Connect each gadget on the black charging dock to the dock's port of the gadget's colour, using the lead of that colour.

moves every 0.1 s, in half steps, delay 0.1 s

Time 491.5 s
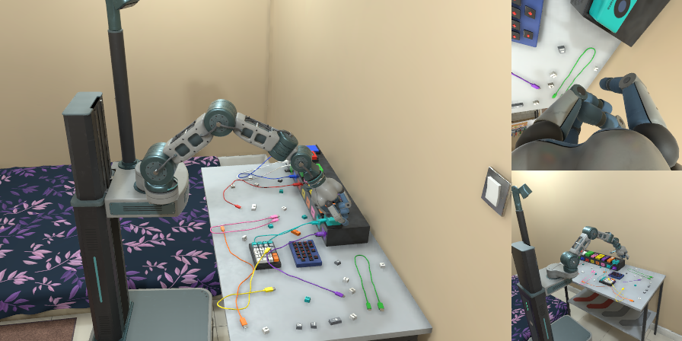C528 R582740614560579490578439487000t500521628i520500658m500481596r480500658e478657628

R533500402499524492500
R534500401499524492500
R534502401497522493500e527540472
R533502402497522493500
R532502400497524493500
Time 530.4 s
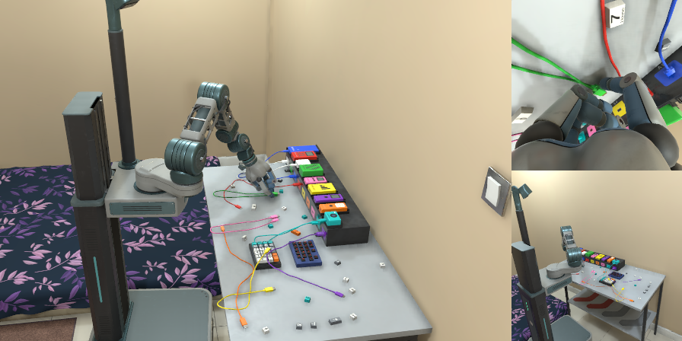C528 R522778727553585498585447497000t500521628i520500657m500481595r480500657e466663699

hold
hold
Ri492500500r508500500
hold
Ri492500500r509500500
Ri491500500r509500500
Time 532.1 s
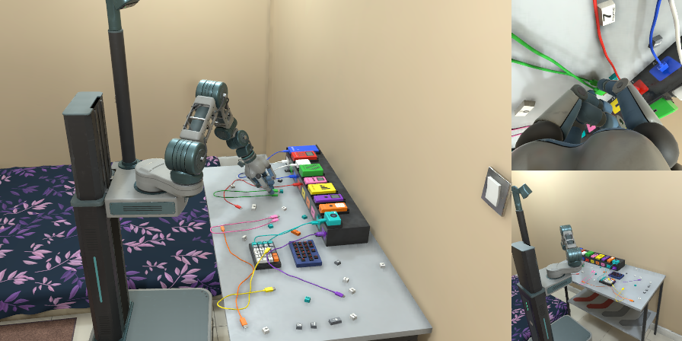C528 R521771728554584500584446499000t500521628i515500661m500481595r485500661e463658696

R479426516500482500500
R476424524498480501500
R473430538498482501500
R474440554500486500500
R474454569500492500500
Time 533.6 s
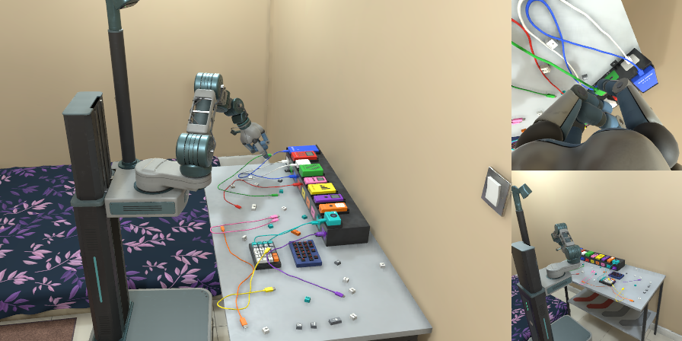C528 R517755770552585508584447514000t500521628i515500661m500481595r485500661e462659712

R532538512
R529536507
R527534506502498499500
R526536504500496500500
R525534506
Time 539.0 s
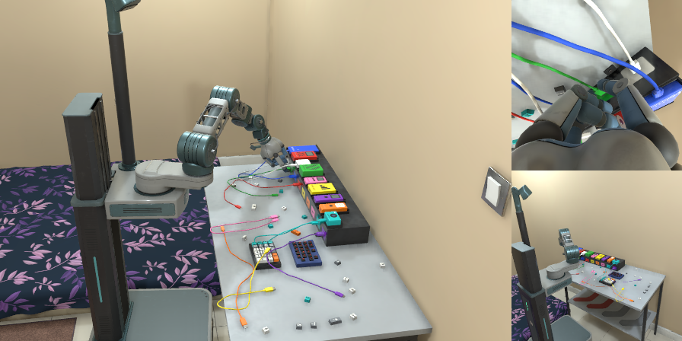C528 R538772775552585507583448520000t500521628i515500661m500481595r485500661e475674722

hold
hold
R506500499
R502500499
hold
hold
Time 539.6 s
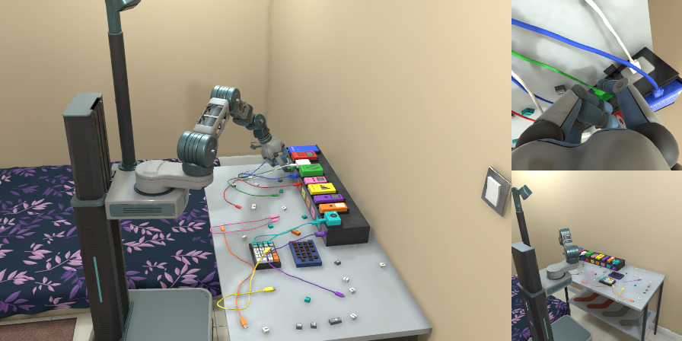C528 R537772775552585507583448520000t500521628i515500661m500481595r485500661e475674722

hold
Ri504500500r496500500
Ri506500501r494500501
Ri507500501r493500501
hold
Ri501500499r499500499
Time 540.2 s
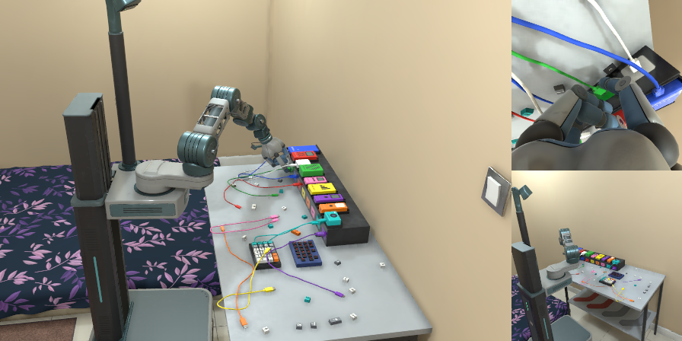C528 R538772774552585507583448520000t500521628i521500662m500481595r479500662e476674722

Ri500500498r500500498
Ri500500498r499500498
Ri500500498r500500498
Ri499500498r501500498
Ri499500498r501500498
hold
Rr500500499
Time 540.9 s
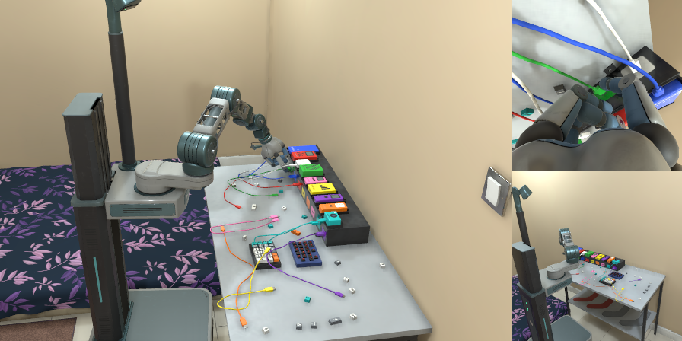C528 R538772775552585507583448520000t500521628i520500658m500481595r480500658e475674722

R499500498
R494502496504502500500
R488502497506504499500
R488504497506504499500
R490506498504504500500
hold
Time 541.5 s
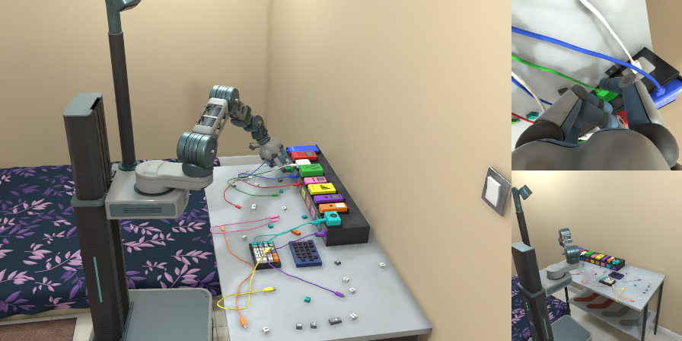C528 R536773774552585509583447515000t500521628i520500658m500481595r480500658e474673721

hold
hold
Ri491500500r509500500
hold
hold
Ri495500500r505500500
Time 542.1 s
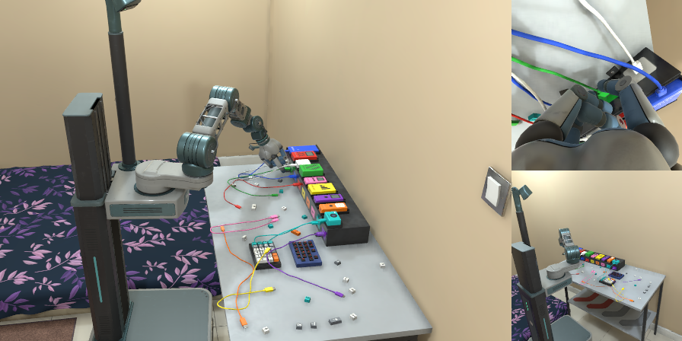C528 R536773774552585509584447515000t500521628i512500658m500481595r488500658e474673721

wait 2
Ri496500499r503500499
Ri495500497r505500498
Ri494500496r506500497
Rr507500496
Ri493500495r508500495
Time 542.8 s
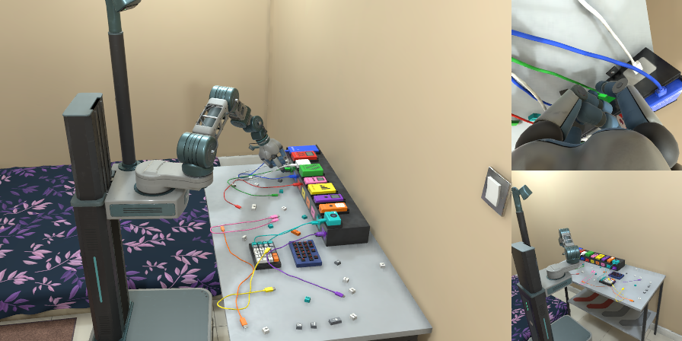C528 R535773774552585509584447515000t500521628i510500658m500481595r490500658e474673721

Rr508500495
hold
R503500503
R506500504500502500500
R510500502
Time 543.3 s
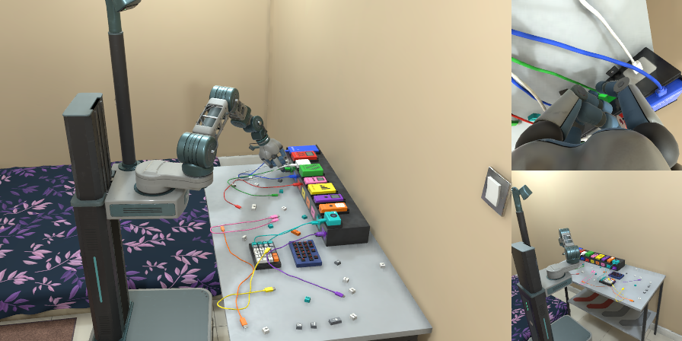C528 R536773774552585509584447515000t500521628i511500657m500481595r490500657e474674721

R513500501
R516500502i498500501r500500501
R521500502i496500501
R522498501i493500500r500500502
R521498502r502500501
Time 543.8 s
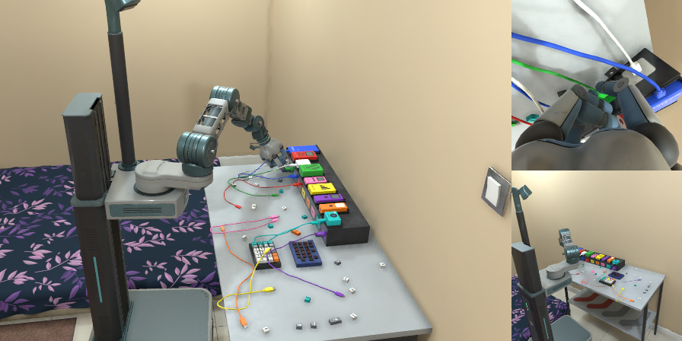C528 R537774775552585509584448515000t500521628i510500658m500481595r489500658e475674722

Rr504500500
R520500500i495500497r506500498
hold
hold
R522500501
R526500499
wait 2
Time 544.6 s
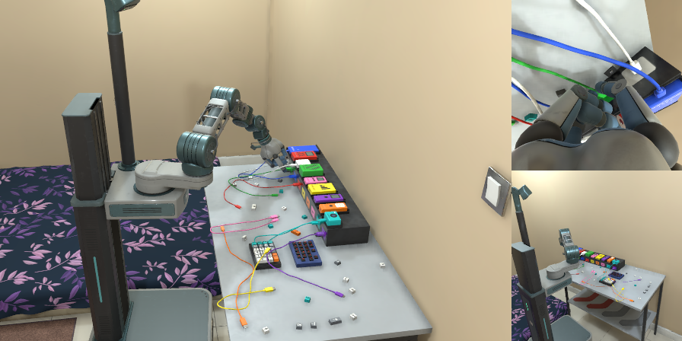C528 R537773775551586509584448515000t500521628i510500659m500481595r489500659e476674722

R513500499
R504500498
R502500499
hold
R504500498i499500498r502500497
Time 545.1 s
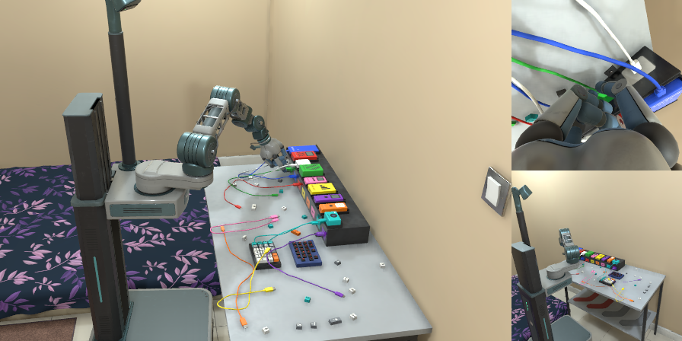C528 R537773774552585509584447514000t500521628i510500659m500481595r489500659e475674721

Ri501500498r500500498
Ri509500500r491500500
Rr491500500
Ri508500500r490500501
R500500500i508500501r495500502
Ri503500500r499500501
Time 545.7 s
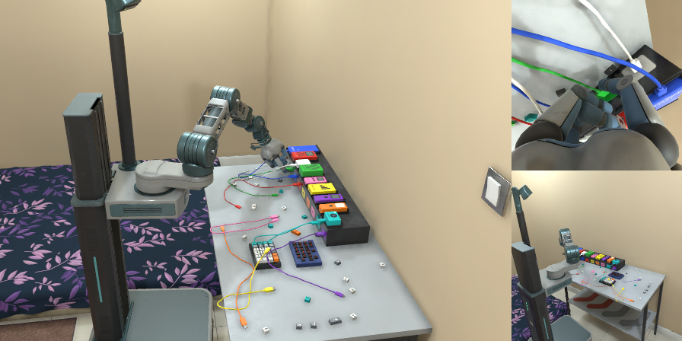C528 R537773774552585509584447514000t500521628i519500658m500481595r481500658e475674721

Ri501500500r500500499
hold
hold
Ri499500499
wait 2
R495480498
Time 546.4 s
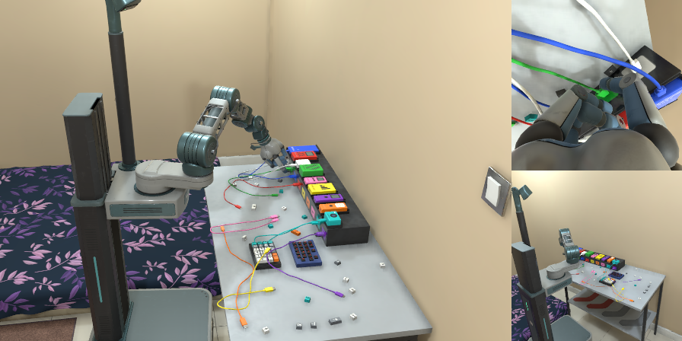C528 R537773774552585509584447514000t500521628i520500658m500481595r480500658e475674721

R489460494
R484444485500502500500
R484440474
R487438456500504500500
R485442439500506500500
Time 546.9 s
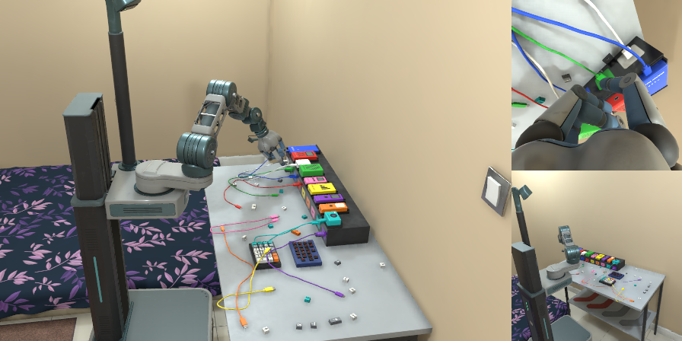C528 R533759769553585509584447513000t500521628i520500657m500481595r480500658e471663713

R483460422500506500500
R478480413498506501500e479466435
R479496409498506501500e479474435
R478506407498506501500
R478520411500506500500
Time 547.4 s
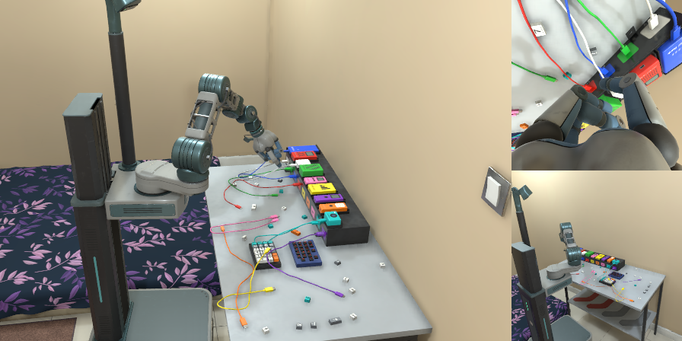C528 R528754746553585506584447508000t500521628i520500657m500481595r480500658e466654696

R480534417501506502500
R484546430499506503500
R488552444498506501500
R490548463
R494534476500502500500
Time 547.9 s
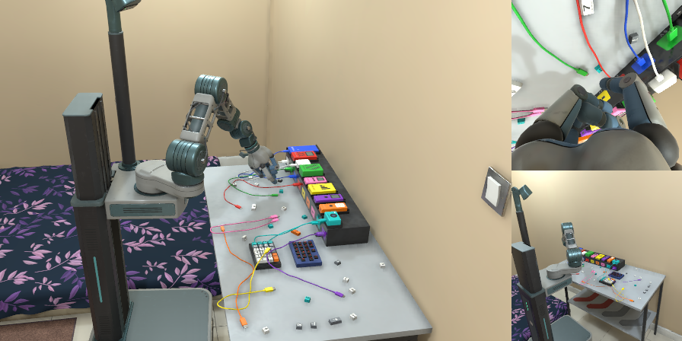C528 R524766729553585503585447505000t500521628i520500657m500481595r480500658e465655692

R497516488
hold
R500500500
hold
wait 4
R502520499500498500500
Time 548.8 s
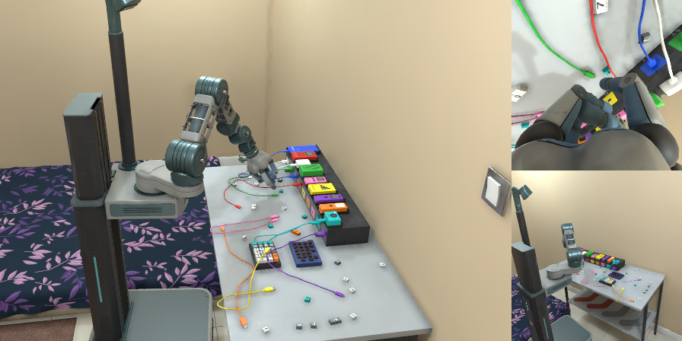C528 R524768728553585503585447504000t500521628i520500657m500481595r480500658e465655692

R501540497500494500500
R501542497500494500500
R500532496500496500500
R499524498
R500518500
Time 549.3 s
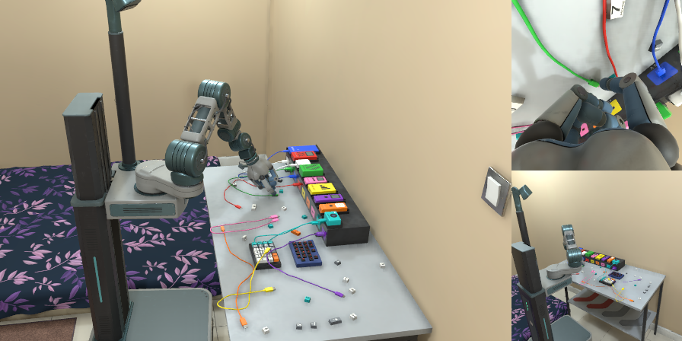C528 R524776727553585504584447507000t500521628i520500657m500481595r480500658e467661696

R500510500
R500504500
hold
hold
R500498500
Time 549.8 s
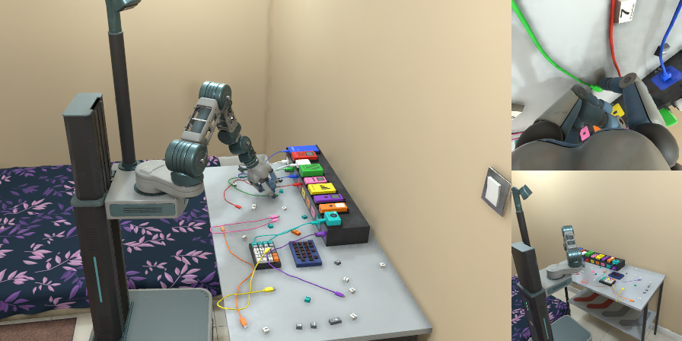C528 R524778727553585505585447507000t500521628i520500657m500481595r480500658e468662696

hold
R500498500
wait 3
Ri485500494r515500494
Ri481500491r519500491
Ri482500490r518500490
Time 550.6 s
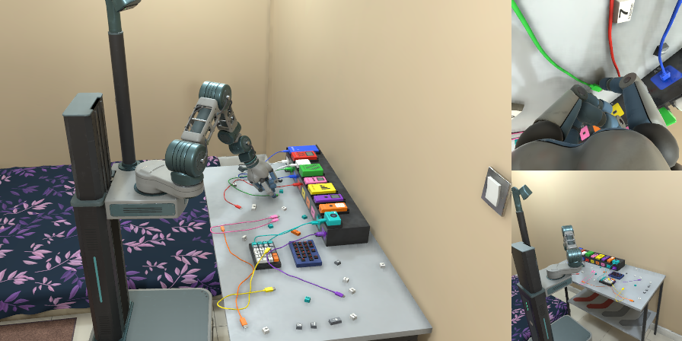C528 R524778727553585505585447507000t500521628i515500656m500481595r486500656e468661696

Ri483500489r517500489
Ri483500488r517500488
hold
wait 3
R501484497
R502468490500504500500
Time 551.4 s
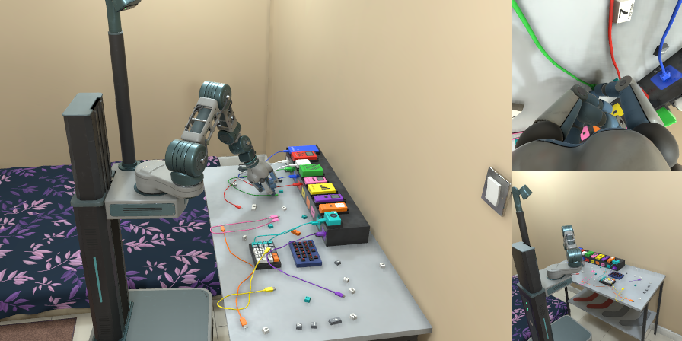C528 R524778727553585505585447507000t500521628i507500652m500481595r493500652e468661696

R506466475500514500500
R511474462500526500500
R514480454500534500500
R517482451500536500500
R519486450498534501500e507500486
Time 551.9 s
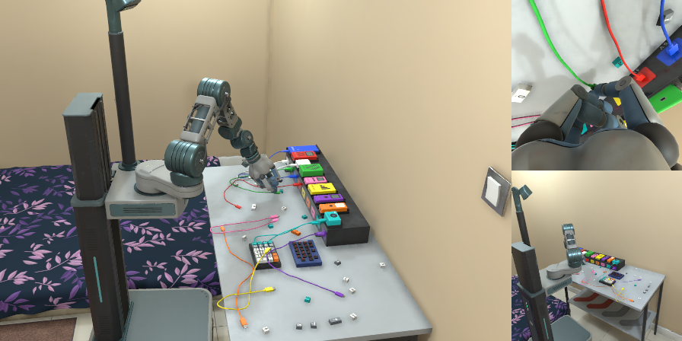C528 R526770718553585495584447490000t500521628i507500652m500481595r493500652e467656691

R521488449498534501500e509502487
R521494449500534500500e513504490
R521496449500534500500e516506493
R520500456500528500500
R516500467500522500500
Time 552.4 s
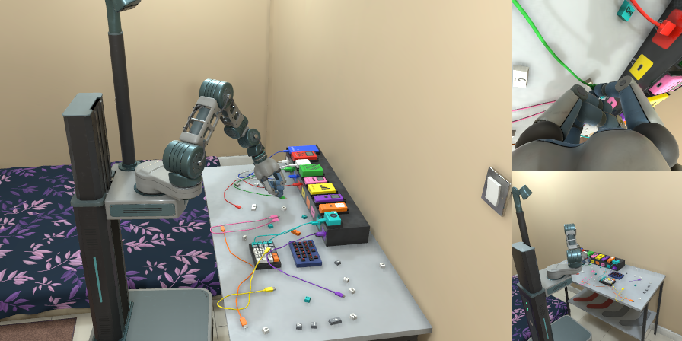C528 R532768704548585479578448465000t500521628i507500652m500481595r493500652e471657688

R508500483
R503500497499504498500
R500500500
hold
hold
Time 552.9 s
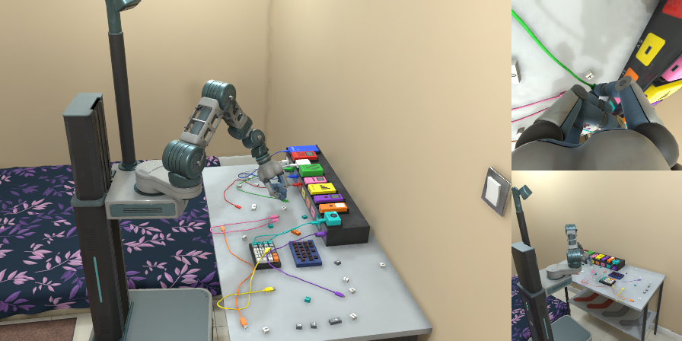C528 R533768701547585475574447459000t500521628i507500652m500481595r493500652e472658688

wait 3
R501494502500512500500
R501490502498526501500
R502490504498528501500
R501496502500524500500
R500506500500514500500
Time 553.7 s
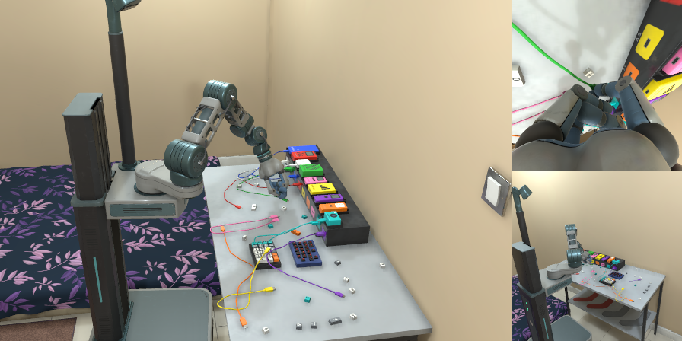C528 R533767701542585467567447448000t500521628i507500652m500481595r493500652e473659691

R500516500
R500520500
R500522500500500500500
R500522500
R500520500
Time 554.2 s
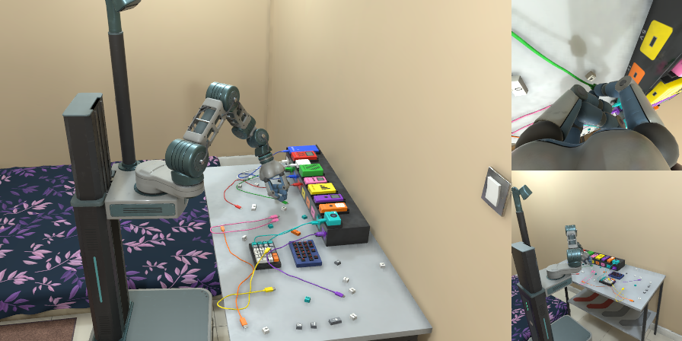C528 R533771701540585465565447446000t500521628i507500652m500481595r493500652e475663694

R500520500
R500518500
hold
hold
R500500500
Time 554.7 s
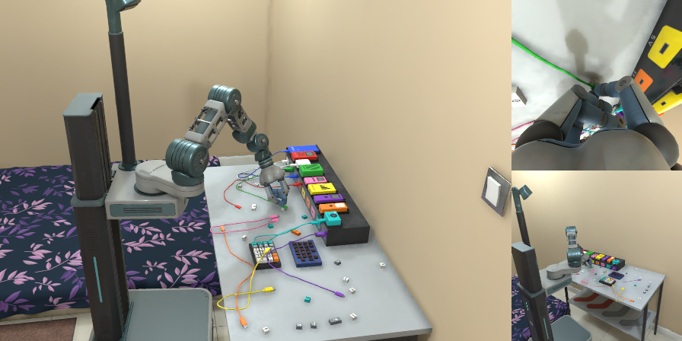C528 R533775701540585465565447446000t500521628i507500652m500481595r493500652e476665695

hold
Ri507500505r493500505
Ri513500506r487500506
Rr488500505
Ri509500503
hold
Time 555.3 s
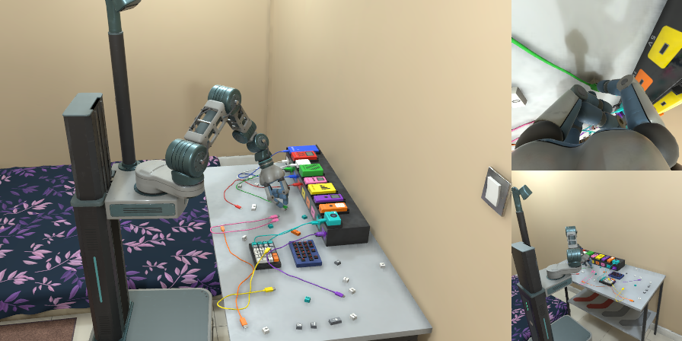C528 R533775701540585465565447446000t500521628i518500657m500481595r482500657e476665695

hold
Rr499500500
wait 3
R496504502
R495508502500498500500
R495510504
R497508503500498500500
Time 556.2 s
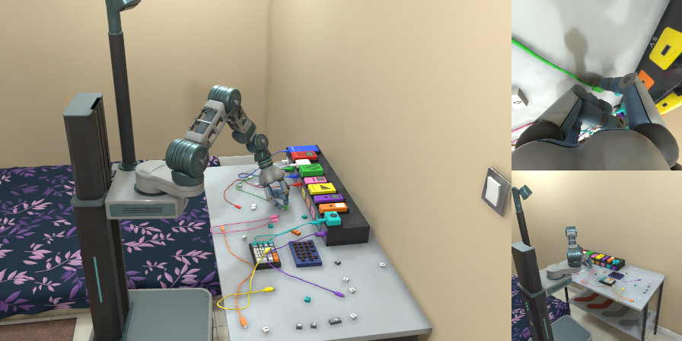C528 R533776702541585466565447446000t500521628i520500658m500481595r480500657e476665696

R497506503
R498502501
hold
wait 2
Ri491500500r508500500
hold
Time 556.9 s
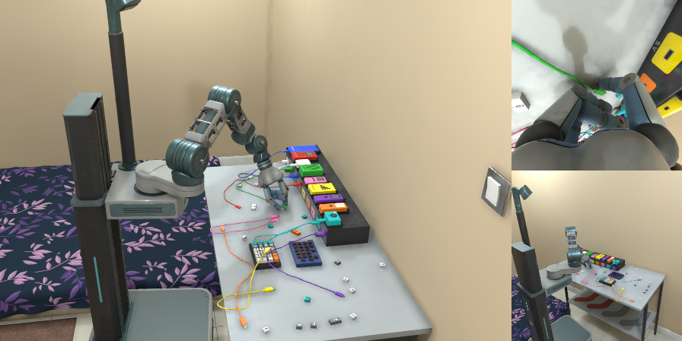C528 R532777702541585466566447447000t500521628i520500658m500481595r480500657e476666696

Rr509500500
Ri494500500r507500500
Ri491500498r509500499
Ri488500496r510500498
Ri485500494r512500496
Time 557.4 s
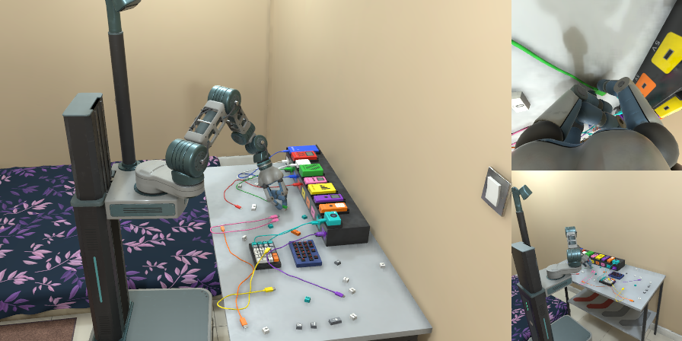C528 R532777702541585466566447447000t500521628i514500660m500481595r486500660e476666696

Ri482500491r516500493
Ri482500490r517500491
Ri483500491r516500492
hold
hold
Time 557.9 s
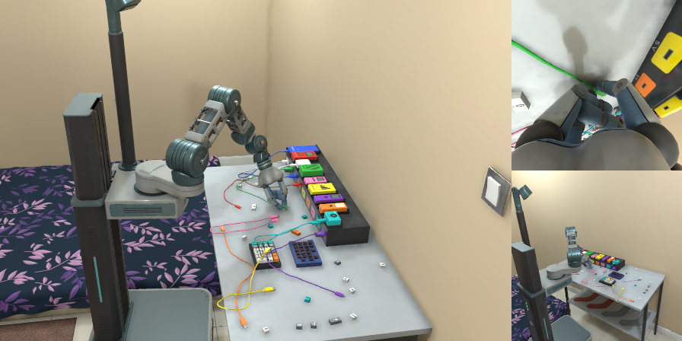C528 R532777702541585466566447447000t500521628i513500660m500481595r486500661e476666696

R498484501
R494464505500498500500
R482452519500494500500
R470448531500490500500
R459442545500486500500
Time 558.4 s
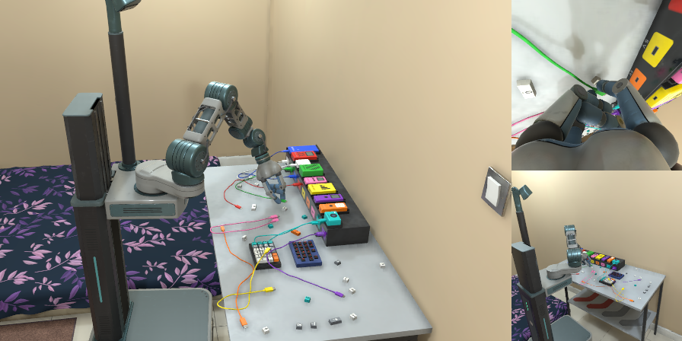C528 R529768706542585468568447449000t500521628i513500660m500481595r486500661e471659694

R451438551500484500500
R448434554499482498500
R447436557497482499500
R451436557497482499500
R458438558500480500500
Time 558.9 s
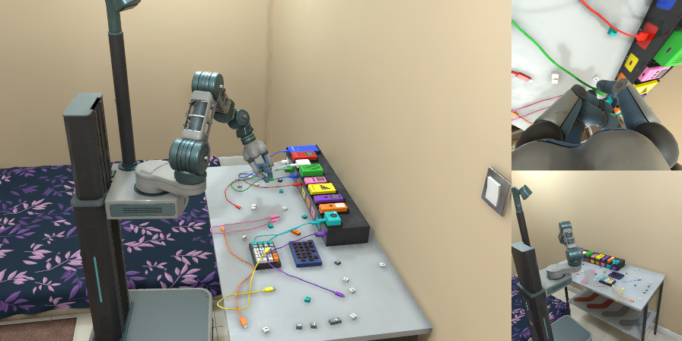C528 R515751721548584475575446461000t500521628i513500660m500481595r486500661e460649693

R482452548499476498500
R505472535499470498500
R525486526499466498500
R533492520499464498500
R539500518499464498500e509504481
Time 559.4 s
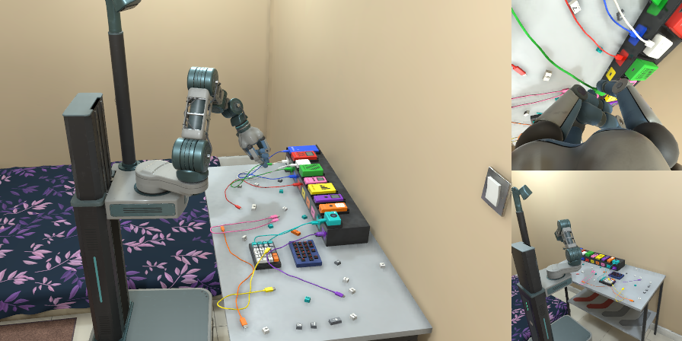C528 R517743730554583489582445484000t500521628i513500660m500481595r486500661e458646690

R542506516499464498500
R543510513502464499500
R546518514502464499500
R551534512502468504500
R558548511500474509500
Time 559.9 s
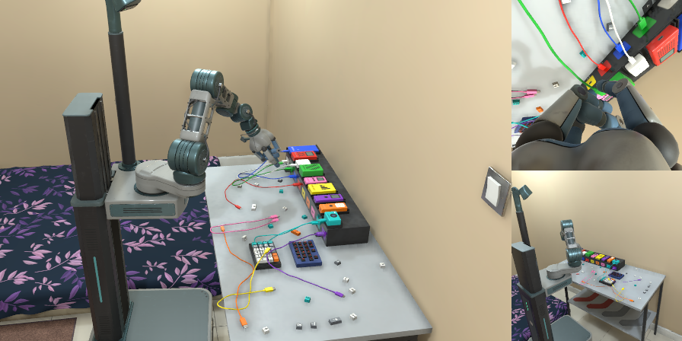C528 R529748735555583506583445511000t500521628i513500660m500481595r486500661e464648686

R547546507500482509500
R530534504501488506500
R513516501
R504506498501498502500
hold
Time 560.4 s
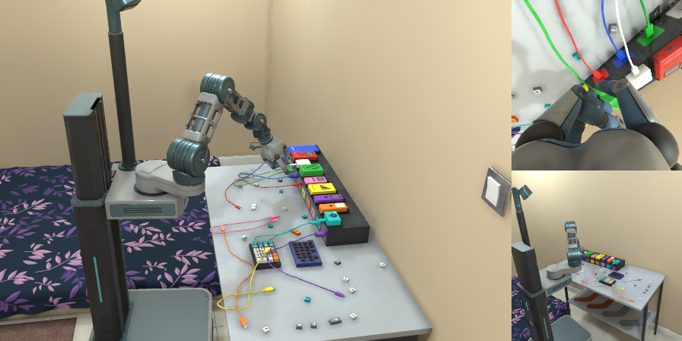C528 R536755736550586511584449519000t500521628i513500660m500481595r486500661e471652688

R500500500
hold
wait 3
R510502502498498501500
R520504504496498500500
R524506505496498500500
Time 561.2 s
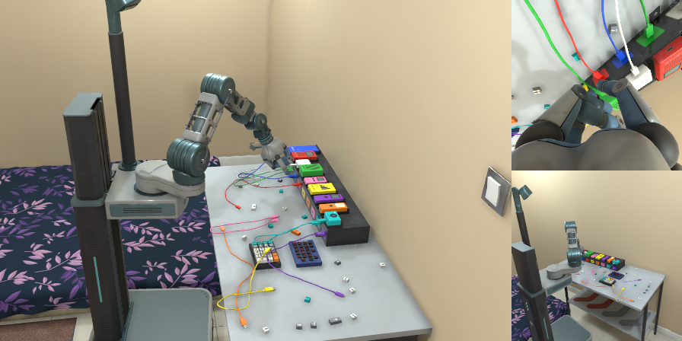C528 R538756736549586511584450520000t500521628i513500660m500481595r486500661e472652689

R521506504496498500500
R521506504496498500500
R520504504496498500500
R512502501
hold
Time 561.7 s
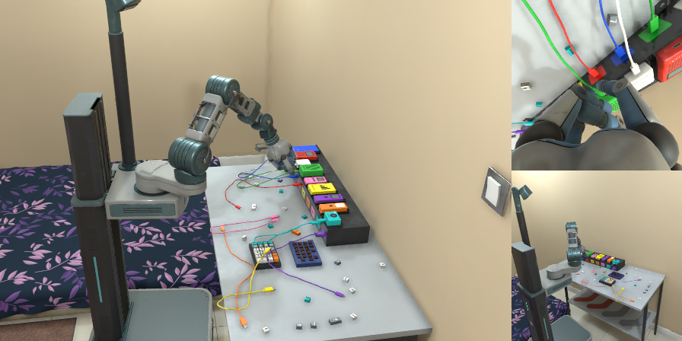C528 R543757737549587508584451524000t500521628i513500660m500481595r486500661e475655691

R500500500
hold
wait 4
R506500499
R511500500
R512500501
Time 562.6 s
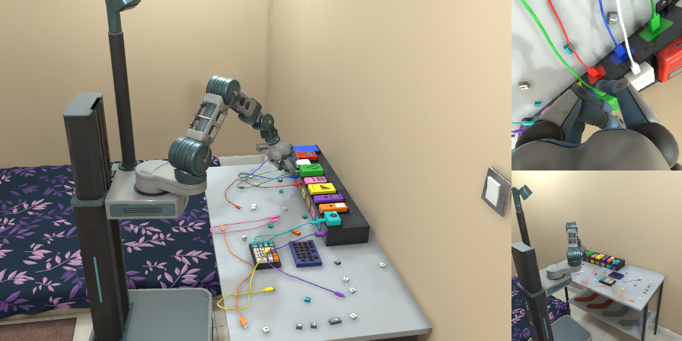C528 R544757737549587508584451524000t500521628i513500660m500481595r486500661e476655691

R510500502
hold
R504500500500500500500
hold
hold
R504500500502500495500
